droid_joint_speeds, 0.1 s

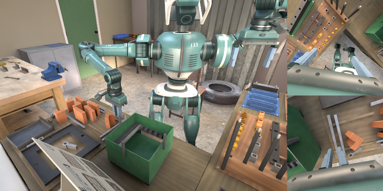R joints 104 73 -116 124 -93 77 -99, 357 -309 118, -1 0 -100, -52 -85 0, 17. L joints -13 134 40 114 -43 89 -136, 339 241 395, 0 0 -100, 0 -100 0, 110. Torso joints 422. Base. Camera 972 -78 574, -87 -14 -48, -14 99 -2

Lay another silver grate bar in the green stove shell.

[-0.02, -0.13, -0.35, -0.09, -0.17, -0.33, 0.07, 0.84, 0.00, -0.01, -0.01, 0.01, -0.01, -0.01, 0.00, 0.00, 0.005, 0.000, 0.000, 0.00]
